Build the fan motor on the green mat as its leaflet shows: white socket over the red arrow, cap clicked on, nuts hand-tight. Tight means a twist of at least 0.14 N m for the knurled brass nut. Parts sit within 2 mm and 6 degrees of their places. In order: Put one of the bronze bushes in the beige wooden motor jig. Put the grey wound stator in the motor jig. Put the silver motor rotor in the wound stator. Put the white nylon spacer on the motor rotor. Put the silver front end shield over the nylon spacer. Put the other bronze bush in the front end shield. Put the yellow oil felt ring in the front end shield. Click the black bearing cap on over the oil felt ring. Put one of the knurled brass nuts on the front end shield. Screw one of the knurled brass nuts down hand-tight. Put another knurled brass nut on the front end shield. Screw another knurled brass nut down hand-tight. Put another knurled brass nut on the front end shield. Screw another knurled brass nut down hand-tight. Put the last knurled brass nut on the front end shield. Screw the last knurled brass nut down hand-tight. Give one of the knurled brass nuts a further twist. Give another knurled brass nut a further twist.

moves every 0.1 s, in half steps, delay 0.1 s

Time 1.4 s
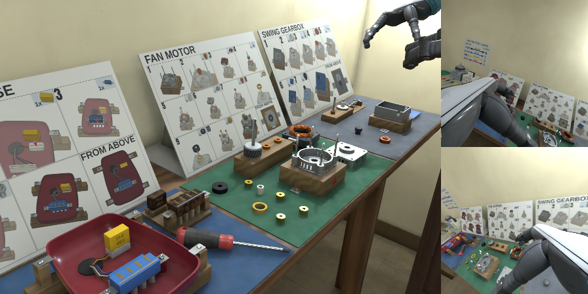C526 R606551508465558426417517553096t515488623i521606624m504606625e698563510 L570530367498550587599513495096t515512623i521394624m504394625e645562332

hold
B501502499
B503508496
B506517491
B508525487
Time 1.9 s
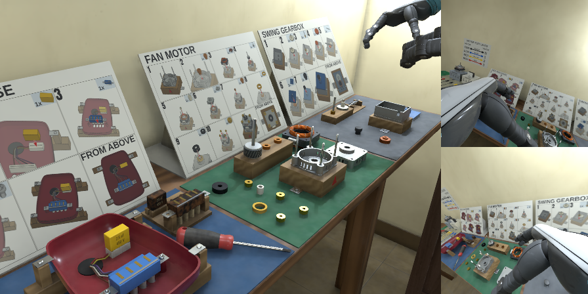C526 R605551506464558427418517555096t515488623i521606624m504606625e697563507 L566530366500550587599513493096t515512623i521394624m504394625e641562330

B511532483
B514539480
B517546477
B519551474
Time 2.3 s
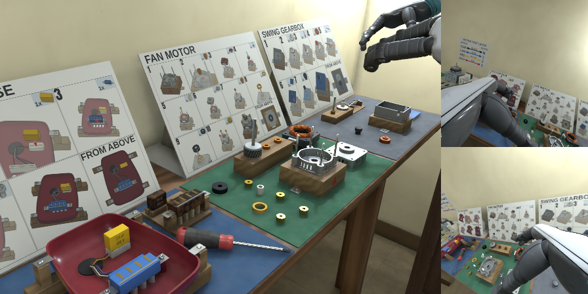C526 R599551497460558429421517559096t515488623i521606624m504606625e691563492 L553530360505550586598513487096t515512623i521394624m504394625e624562319

B520555471
B521558469
B523561468
B524563467
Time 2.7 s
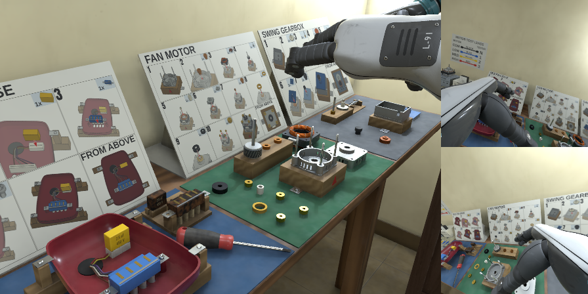C526 R588551484453558433427517566096t515488623i521606624m504606625e679563471 L530530352513550586597513478096t515512623i521394624m504394625e596562304

B524564466
B524564466
B523562467
B522559469
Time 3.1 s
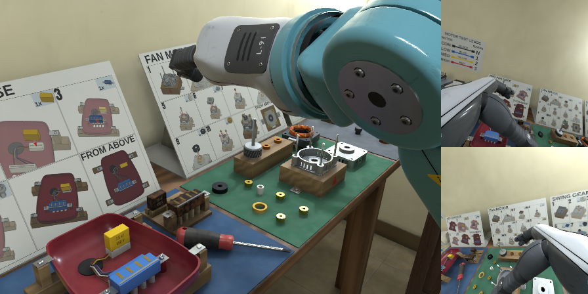C526 R573551470446558439436517574096t515488623i521606624m504606625e664563449 L499530345523550584594513467096t515512623i521394624m504394625e564562292

B520556471
B519552473
B517547476
B515541479
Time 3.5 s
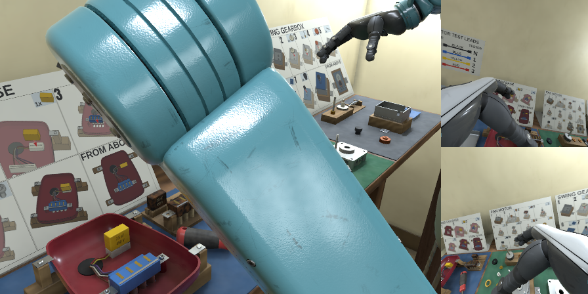C526 R562551461441558444442517579096t515488623i521606624m504606625e650563432 L478530343530550581591512459096t515512623i521394624m504394625e537562284

B512534482
B509527486
B507519490
B504511494
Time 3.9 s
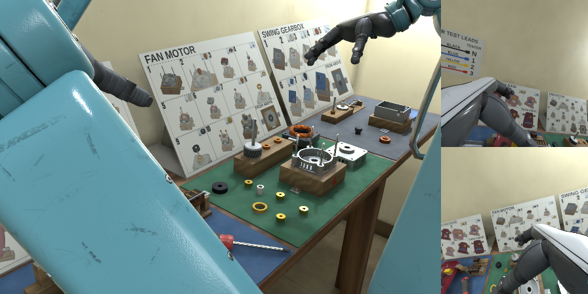C526 R556551457439558446445517582096t515488623i521606624m504606625e642563423 L468530342533550580589513456096t515512623i521394624m504394625e522562280

hold
hold
hold
hold
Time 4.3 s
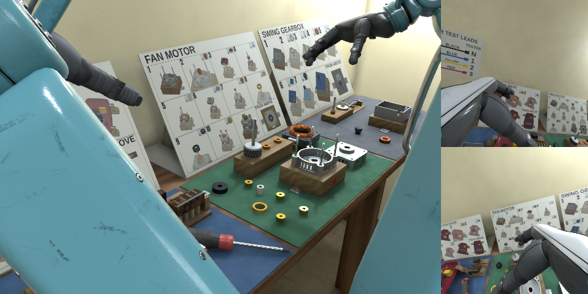C526 R557551457439558446445517582096t515488623i521606624m504606625e642563423 L468530343533550580589513456096t515512623i521394624m504394625e522562280

hold
hold
Ri499500500m500490500
Ri497500500m500466493
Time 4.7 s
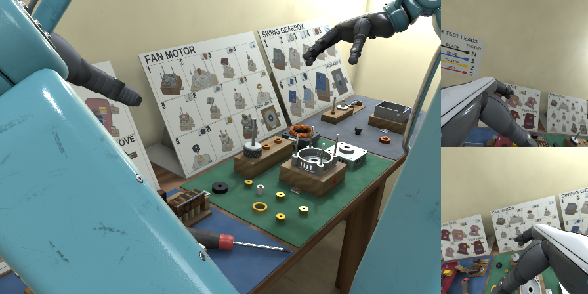C526 R556551457439558446445517582096t515488623i521606624m504604625e642563422 L468530342533550580589513456096t515512623i521394624m504394625e522562280

Ri495500500m501445471
Ri495500500m502451457
Rm502473461
hold
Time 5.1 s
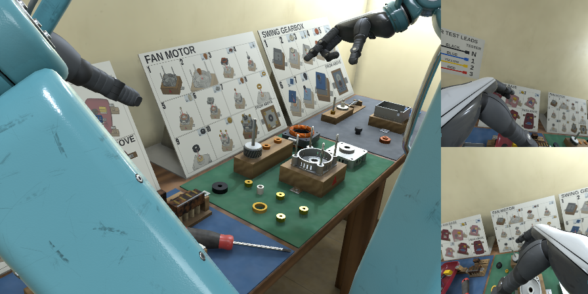C526 R556551457439558446445517582072t515488623i515605624m506545581e641563422 L468530342533550580589513456096t515512623i521394624m504394625e522562280

Rm500498493
Rm500499495
Rm500500496
hold
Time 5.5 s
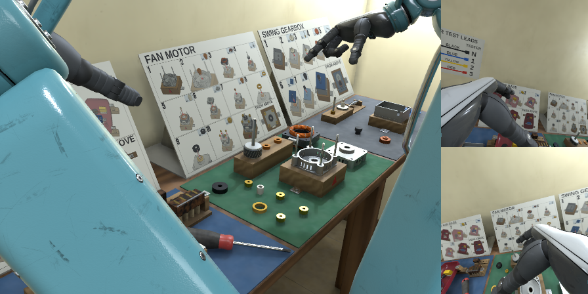C526 R556551457439558446445517582072t515488623i515605624m506543575e641563422 L468530342533550580589513456096t515512623i521394624m504394625e522562280

R500488500504498497500t500505502i500489502
R499468502508496493500t500511501i500484500
R493448510513494489500t500511501i500484497
R487438520517492484500t500511500i500488490
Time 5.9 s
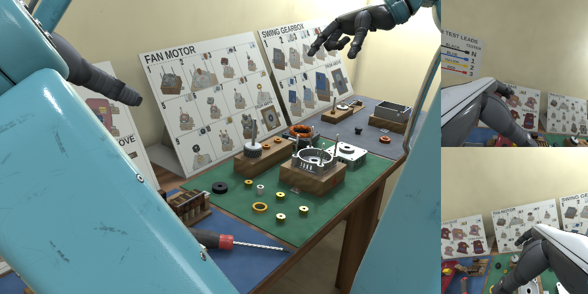C526 R556545458443564448444516581054t515497624i515589624m506544574e640560429 L468530342533550580589513456096t515512623i521394624m504394625e522562280

R478458536521490482500t500510495i501489483
R468502555524490481500t500511489i501490487
R460542565527490480500t500512483i501490492
R462564561528488479500t501510486i501491498
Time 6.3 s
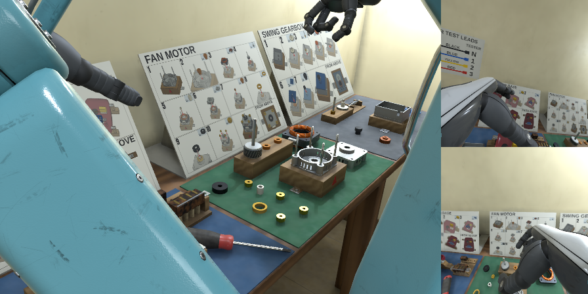C526 R550545469457579457440510579033t516512614i516575608m506544574e634551442 L468530342533550580589513456096t515512623i521394624m504394625e522562280

R466576554528488479500t501511492i501495500
R468582551529488479500t501510497i500496500
R471584546529490479500t500503499i501495499m500500499
R473586542528490479500t500498500i500499500m500499500
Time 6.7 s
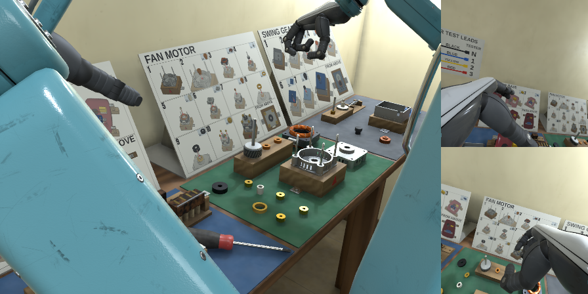C526 R544562480474592471434505575018t517523606i517568607m506544574e630549445 L468530342533550580589513456096t515512623i521394624m504394625e522562280

R476588537528488479500t500501500m500499500
R477586531527488480500m500500501
R481582522525490484500t500503499i500497499m500500499
R485576515522492485500t501508497i502491496m500500497
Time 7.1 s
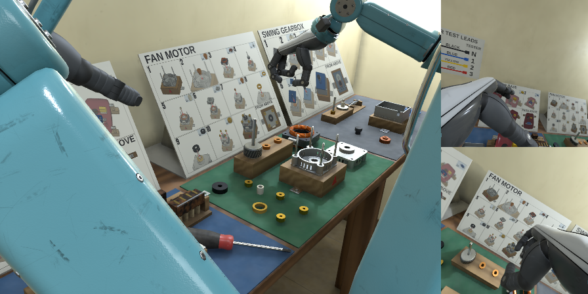C526 R539582488491599489428501569016t517524606i517567607m506543574e625549445 L468530342533550580589513456096t515512623i521394624m504394625e522562280

R490568510519492485500t500501500i500501500m500501500
R492560507517494489500t500500501i499503501m500500501
R495552504514496491500
R497544501m500500501
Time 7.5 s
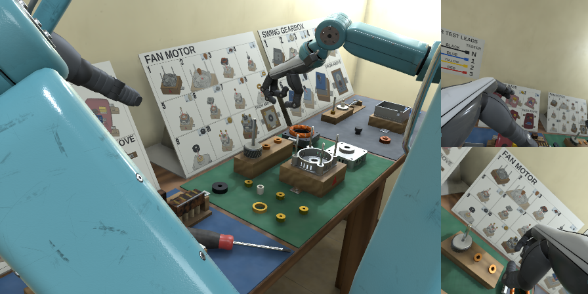C526 R538593490499600499425500567015t517526606i517568607m506543574e622551442 L468530342533550580589513456096t515512623i521394624m504394625e521562280

R497532501
R499524502
R500516500
hold
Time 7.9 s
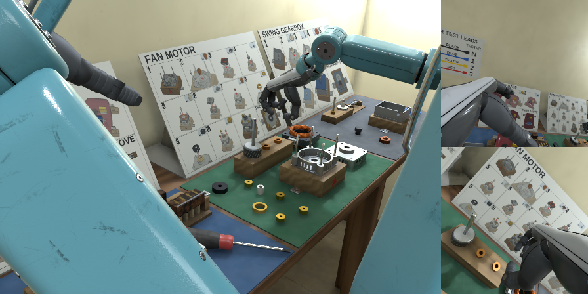C526 R538598491500600500425500566015t517525606i517568607m506543574e621552441 L468530342533550580589513456096t515512623i521394624m504394625e521562280

hold
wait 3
R501518498502498501500
R503536495
R504548493504500502500
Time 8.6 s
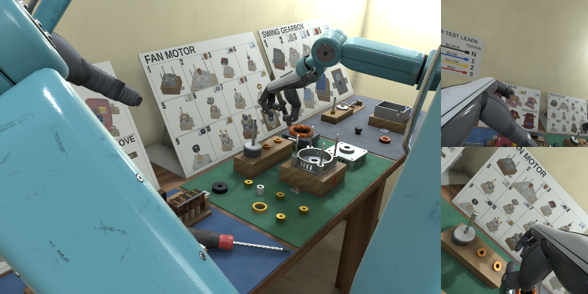C526 R538602490499600500425499566015t517525606i517568607m506543574e621553440 L468530342533550580589513456096t515512623i521394624m504394625e522562280

R503548495504500505500
R502544496
R503538499
R500528500502500501500
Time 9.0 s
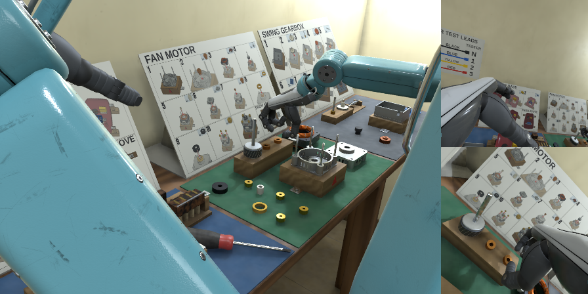C526 R539612489497600502425497566015t517525606i517568607m506543574e621555437 L468530342533550580589513456096t515512623i521394624m504394625e522562280

R500520500
R500510500
hold
hold
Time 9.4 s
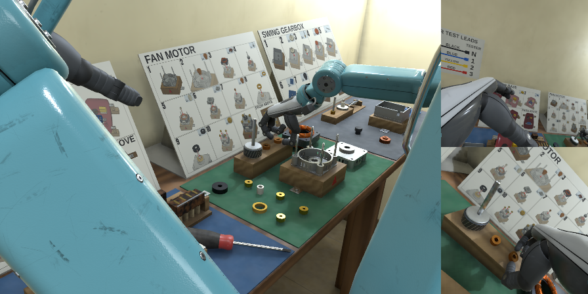C526 R539614489497600503425496566015t517525606i517568607m506543574e621556437 L468530342533550580589513456096t515512623i521394624m504394625e522562280

Rt500503500i500498500
Rt501505500i501495500
hold
Ri501495500
R500502500i500495500
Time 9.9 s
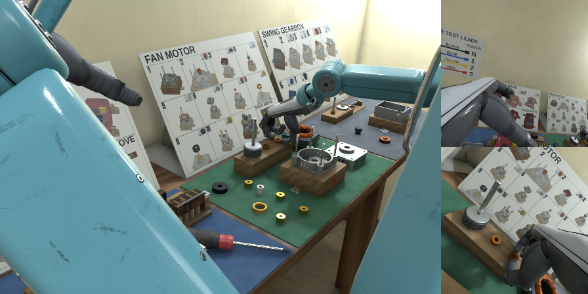C526 R539614489497600503425496566009t517530606i518563607m506543574e621556437 L468530342533550580589513456096t515512623i521394624m504394625e522562280

Rt500502500i500498500
Rt500501499i500498499m500500499
Rt500505498i501494497m500500497
Rt501508496i502491495
Rm500500497
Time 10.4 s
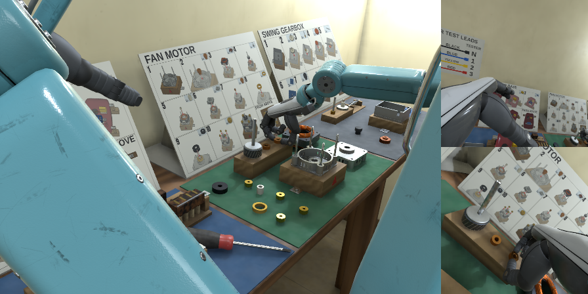C526 R539614489497600503425496566007t517531606i518561607m506544572e621556436 L468530342533550580589513456096t515512623i521394624m504394625e522562280

Rt501510496i502489495m500500497
Rm500500497
Rm500500497
R500498500m500500497
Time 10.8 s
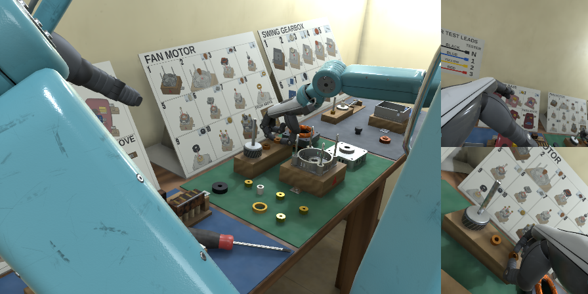C526 R539614489497600503425496566006t518531606i518562608m506544568e621556436 L468530342533550580589513456096t515512623i521394624m504394625e522562280

R500478500
R502452496m500500497
R510428481
R521420461498500499500
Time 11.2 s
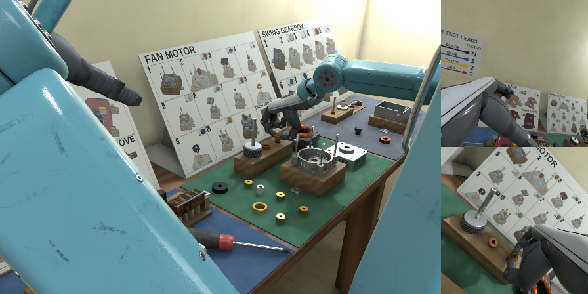C526 R540605488497600503425496566006t518532606i518562608m506544565e624556437 L468530342533550580589513456096t515512623i521394624m504394625e522562280

R532426440496500498500m500501498
R544440424
R550462411497500496500
R551484409
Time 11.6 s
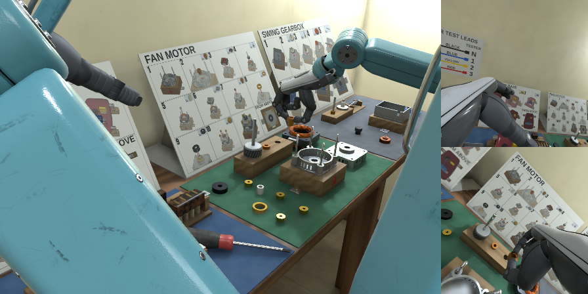C526 R547593475498600502425497566007t518532606i518562608m506545563e636557434 L468530342533550580589513456096t515512623i521394624m504394625e521562280

R541518424497500496500
R529546445
R517558468496500498500
R509554484
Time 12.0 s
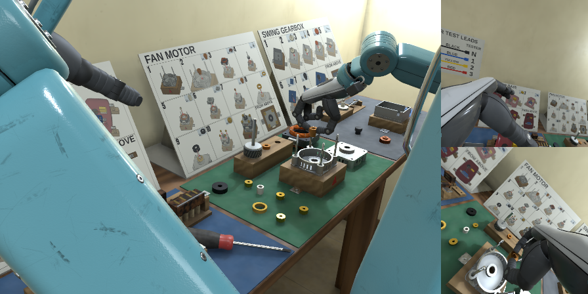C526 R555599460500600501425499566007t518532606i518562608m506545563e644560427 L468530342533550580589513456096t515512623i521394624m504394625e522562280

R501544494498500499500
R499530497
R500514500
hold
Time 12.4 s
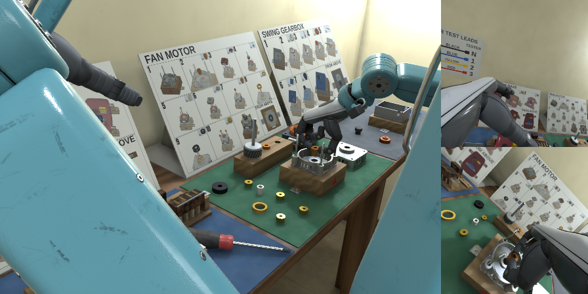C526 R556606459500600500425500566007t518532606i518562608m506545563e645561425 L468530342533550580589513456096t515512623i521394624m504394625e522562280

hold
R500500500
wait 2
R500502500
R500504500
R501506498501500498500
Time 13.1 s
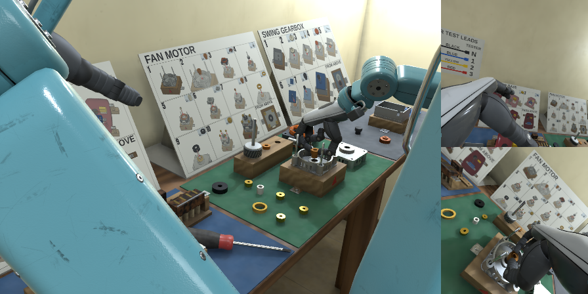C526 R556607459500600500425500566007t518532606i518562608m506545563e645561425 L468530342533550580589513456096t515512623i521394624m504394625e522562280

R501506498
R500508500
R500508500
R500510500
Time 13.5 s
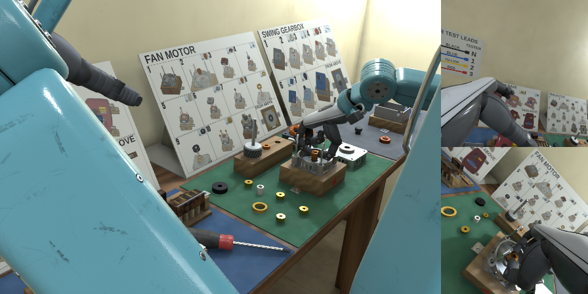C526 R556608459501600500425500566007t518532606i518562608m506545563e644562424 L468530342533550580589513456096t515512623i521394624m504394625e522562280

R500510500
R500508500
hold
hold
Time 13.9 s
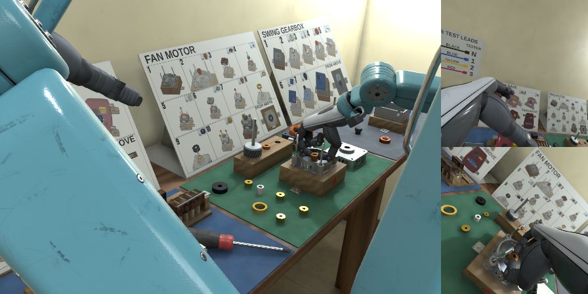C526 R556609459500600501425500566007t518532606i518562608m506545563e644562424 L468530342533550580589513456096t515512623i521394624m504394625e522562280

R500500500500500500500
hold
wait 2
Rt500508497i502490495
Rt500503498i501496498
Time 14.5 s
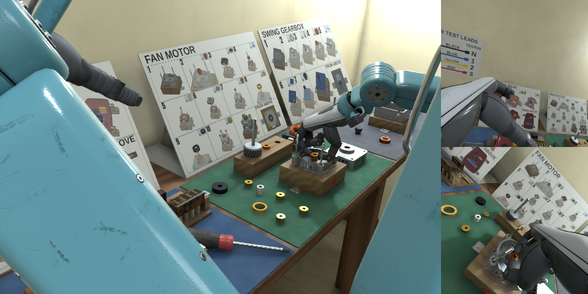C526 R556609459500600501425500566007t518532606i518561608m506545563e644562424 L468530342533550580589513456096t515512623i521394624m504394625e522562280

Rt500499500i500501500
hold
Rt500497501i500502500
Rt500497500i500503500
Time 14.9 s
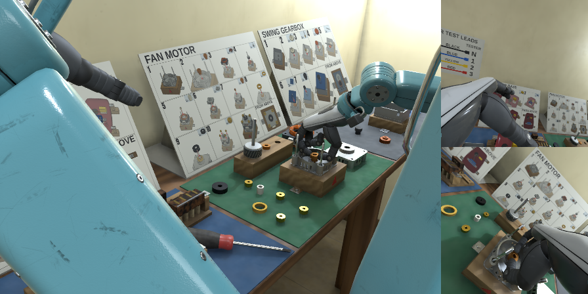C526 R556609459500600501425500566008t518530607i518562608m506545563e645562424 L468530342533550580589513456096t515512623i521394624m504394625e522562280

R499502502t500497500
Ri499504500
Rt500498500
Ri499504501
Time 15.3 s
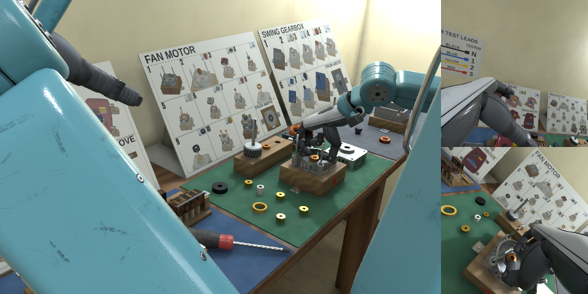C526 R556609459500600501425500566012t518528606i518564607m506545563e644562424 L468530342533550580589513456096t515512623i521394624m504394625e522562280

hold
Rt499499500i499503501
hold
R500502500
R502480501i500501500m500499511
R502450501t500503499i500497499m500499510
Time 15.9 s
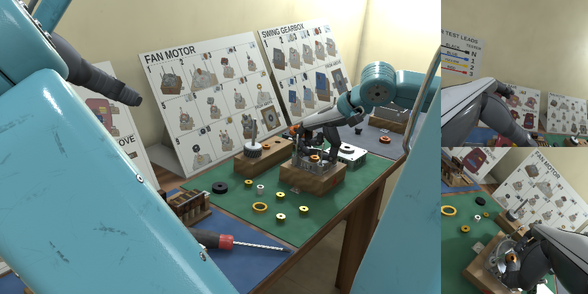C526 R556608459500600501425500566015t517526606i517568608m506544565e645562424 L468530342533550580589513456096t515512623i521394624m504394625e522562280

R502434501t500505499i501494498m500500505
R501434498t500501500i500499500m500500503
R500456500m500500502
R500482500
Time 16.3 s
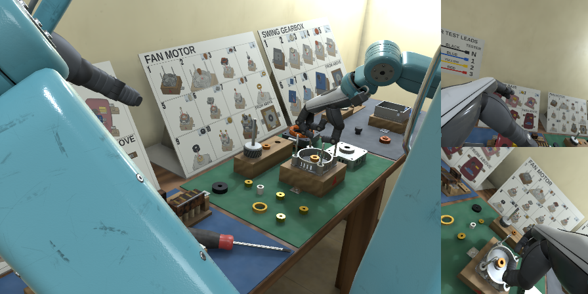C526 R556596459500600501425499566010t517529606i518564607m506543572e644560428 L468530342533550580589513456096t515512623i521394624m504394625e522562280

hold
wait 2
Rt501498503i500501503m500500503
Rt501490512i498513513m499503518
Rt502477518i499527518m498522541
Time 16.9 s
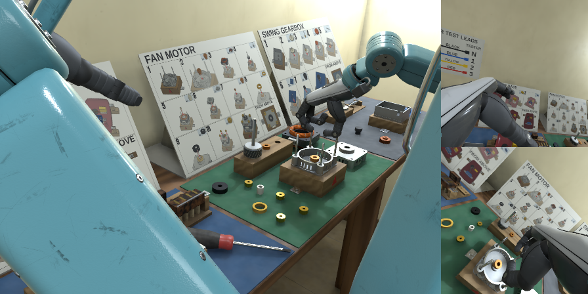C526 R556595459500600501425500566017t518525610i517570613m506543579e644560428 L468530342533550580589513456096t515512623i521394624m504394625e522562280

Rt500467514i502532512m498544545
Rt498473506i503522503m498553532
Rt497482499i504512499m500539511
Rt497492498i503505499m500523501
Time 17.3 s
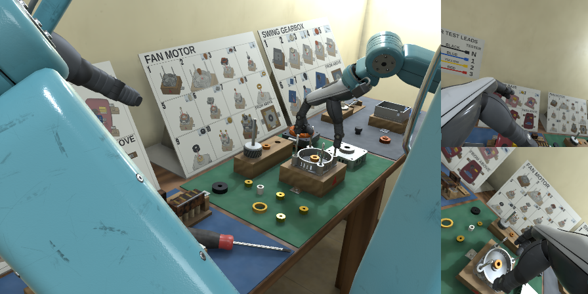C526 R556595459500600501425500566092t517491624i519602625m504595626e644560428 L468530342533550580589513456096t515512623i521394624m504394625e522562280

Ri502503499m500511499
Rm500506500
R499498502t500501500i501500500m500501500
R501482507
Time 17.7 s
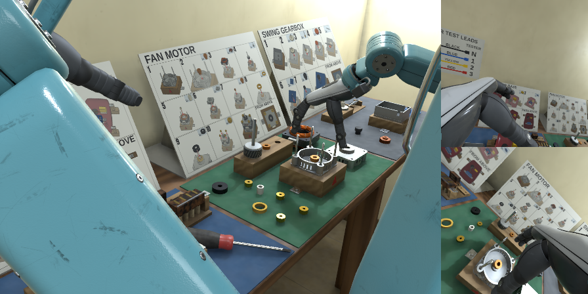C526 R556595459500600501425500566096t515488623i521605624m504606625e644560428 L468530342533550580589513456096t515512623i521394624m504394625e522562280

R500462516500498500500
R500464546
R503480579500498500500
R503504599500496500500
